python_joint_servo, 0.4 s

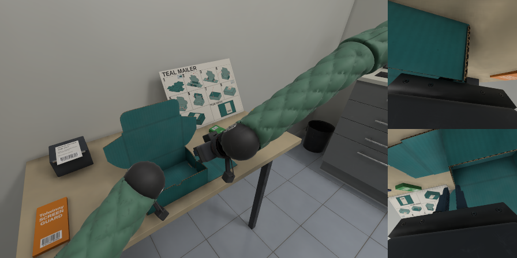R joints 121 21 -122 114 54 -63 106, 802 46 100, 76 5 -64, -6 100 1, 16. L joints 67 54 -64 117 48 -82 60, 819 264 27, 62 2 -78, -4 100 -1, 9. Torso joints 462. Base. Camera 385 313 504, 73 -43 -54, -52 -85 -2
right.servo_j([2.111, 0.359, -2.121, 1.995, 0.936, -1.098, 1.846])
right.gripper.move(0.016)
left.servo_j([1.174, 0.935, -1.111, 2.037, 0.830, -1.440, 1.042])
left.gripper.move(0.009)
torso.move(0.462)
base.move(0.000, 0.000, 0.000)

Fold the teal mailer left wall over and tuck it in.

right.servo_j([2.103, 0.510, -2.054, 1.893, 1.459, -0.952, 1.420])
left.servo_j([1.153, 0.951, -1.088, 2.037, 0.858, -1.389, 1.057])
left.gripper.move(0.000)
